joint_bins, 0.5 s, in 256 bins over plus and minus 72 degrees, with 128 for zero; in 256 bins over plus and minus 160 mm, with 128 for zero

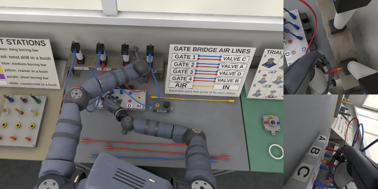R joints 48 11 -88 89 -24 -41 9, 554 139 68, 91 1 -41, 2 100 7, 0, tips 18 39 105, 18 61 107, 7 45 63, -10 43 56, -22 42 51. L joints 84 2 -102 57 -101 63 -11, 679 -60 115, 42 -63 -65, 6 -70 71, 2, tips 17 -34 107, 18 -57 108, 7 -45 62, -10 -43 55, -22 -42 51. Torso joints 742. Base. Camera 82 -48 1191, 40 2 -92, 5 -100 0

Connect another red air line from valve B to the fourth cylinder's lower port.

126 127 128 126 126 130 129 0 128 128 128 128 128 128 128 128 128 128 128 128 128 128 128 127 126 129 122 129 128 124 0 128 128 128 128 128 128 128 128 128 128 128 128 128 128 128 128 128 128 128
